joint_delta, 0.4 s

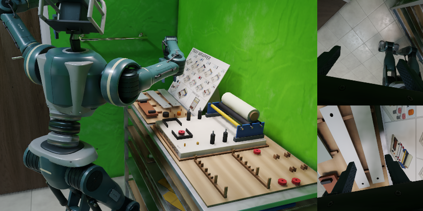R joints 92 11 -79 48 -96 99 -12, 606 -102 124, 0 0 -100, 76 -65 0, 56. L joints 2 133 10 95 135 -96 11, 357 412 328, 0 0 -100, 0 -100 0, 110. Torso joints 358. Base. Camera -857 -905 640, 80 47 -37, 52 -86 3

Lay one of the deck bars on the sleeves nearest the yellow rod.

R485503495506495486502500 L499500500500500500500500 B500500500
